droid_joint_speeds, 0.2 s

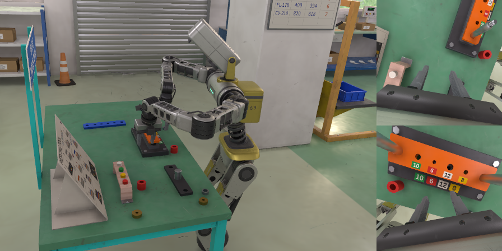R joints 97 44 -104 131 -98 75 47, 336 -115 84, 10 8 -99, 65 -76 0, 52. L joints 94 54 -93 110 -82 73 -18, 435 161 132, 9 -29 -95, -96 -28 0, 52. Torso joints 416. Base. Camera 505 1632 861, -16 -90 -40, -99 15 6

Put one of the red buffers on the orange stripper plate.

[-0.16, -1.11, 0.12, -0.30, 0.11, 0.21, 0.78, 0.53, -0.33, 0.74, 0.08, -0.18, 0.18, -0.27, -0.95, 0.53, 0.000, 0.000, 0.000, 0.00]
